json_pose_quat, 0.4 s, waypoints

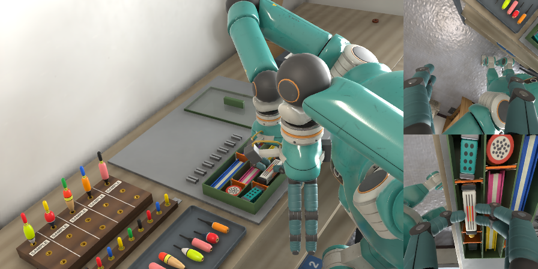R 313 -50 831, 0 1 -100, 87 -50 0, 15, tips 0 -17 130, 12 15 131, -12 15 131. L 267 338 1058, 0 0 -100, 0 -100 0, 126, tips 0 75 145, 12 -74 147, -12 -74 147. Base. Camera 312 943 1626, 13 -82 -56, -99 -10 -9
{"right": {"position": [0.313, -0.050, 0.831], "rotation": [0.002, -0.866, -0.500, -0.002], "gripper": 0.015, "thumb": [0.000, -0.017, 0.130], "index": [0.012, 0.015, 0.131], "middle": [-0.012, 0.015, 0.131]}, "left": {"position": [0.267, 0.338, 1.058], "rotation": [0.000, 1.000, 0.000, 0.000], "gripper": 0.126, "thumb": [0.000, 0.075, 0.145], "index": [0.012, -0.074, 0.147], "middle": [-0.012, -0.074, 0.147]}, "base": [0.000, 0.000, 0.000]}

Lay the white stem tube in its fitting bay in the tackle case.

{"right": {"position": [0.313, -0.050, 0.824], "rotation": [0.002, -0.865, -0.501, -0.002], "gripper": 0.000, "thumb": [0.000, -0.012, 0.127], "index": [0.012, 0.010, 0.129], "middle": [-0.012, 0.010, 0.129]}, "left": {"position": [0.267, 0.337, 1.058]}}
